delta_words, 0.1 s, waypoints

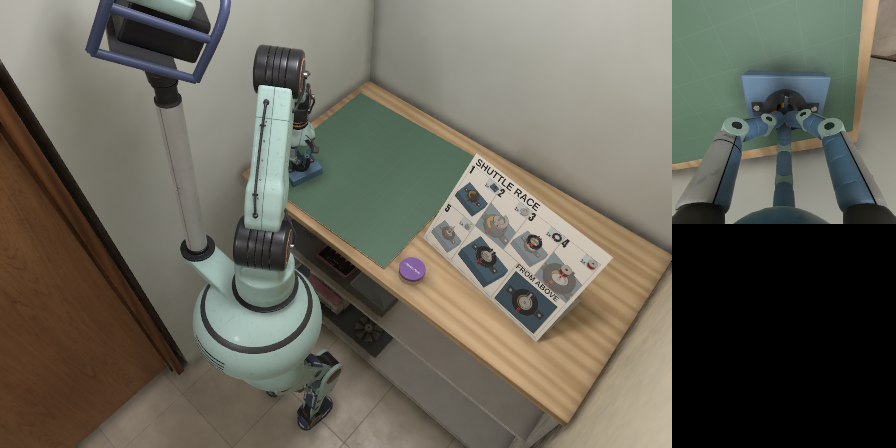R -112 1207 1132, -2 100 2, -100 -1 -7, 3, tips 0 -8 145, 8 5 145, -10 6 146. Base. Camera 1281, 0 81 59, 100 0 0

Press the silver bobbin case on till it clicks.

R up 2 tipaway 0 close 3t500503499i496497499m505497497 B500500500
